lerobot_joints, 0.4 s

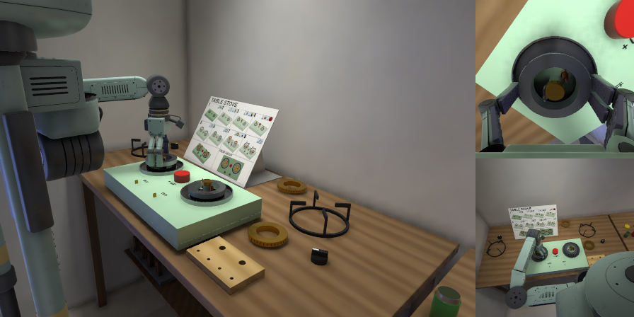R joints -85 98 81 117 78 94 24, 608 186 100, 0 0 -100, -84 -54 0, 105. Torso joints 618. Base. Camera -51 -640 445, 76 57 -31, 61 -79 3
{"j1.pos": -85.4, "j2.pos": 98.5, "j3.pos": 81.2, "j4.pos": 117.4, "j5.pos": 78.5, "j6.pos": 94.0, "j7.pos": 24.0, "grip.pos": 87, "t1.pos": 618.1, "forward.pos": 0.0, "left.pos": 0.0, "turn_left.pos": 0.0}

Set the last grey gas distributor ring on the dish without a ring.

{"j1.pos": -85.6, "j2.pos": 97.7, "j3.pos": 82.4, "j4.pos": 117.8, "j5.pos": 79.7, "j6.pos": 93.1, "j7.pos": 23.9, "grip.pos": 79, "t1.pos": 618.2, "forward.pos": 0.0, "left.pos": 0.0, "turn_left.pos": 0.0}
